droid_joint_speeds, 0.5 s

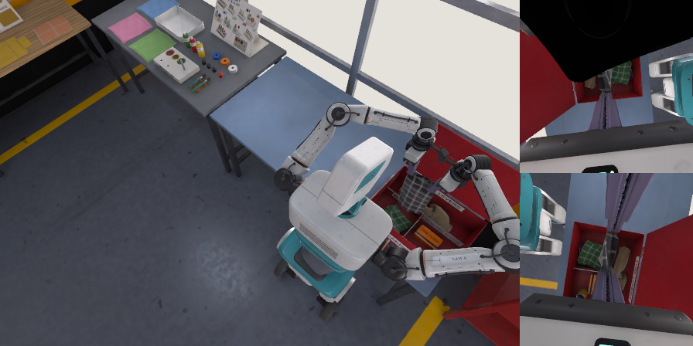R joints 138 44 -124 101 -50 78 -43, 437 -187 307, 1 21 -98, 100 -3 0, 3. L joints 124 0 -102 70 129 -84 -25, 440 -87 332, 0 -15 -99, -100 3 0, 3. Torso joints 394. Base. Camera -379 -138 1489, 30 39 -87, 69 -72 -8

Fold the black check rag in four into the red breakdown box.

[-0.09, -0.02, -0.02, 0.05, -0.06, -0.11, 0.03, 1.00, -0.04, 0.03, -0.02, 0.05, -0.04, 0.05, 0.00, 0.96, 0.000, 0.000, 0.000, 0.000]
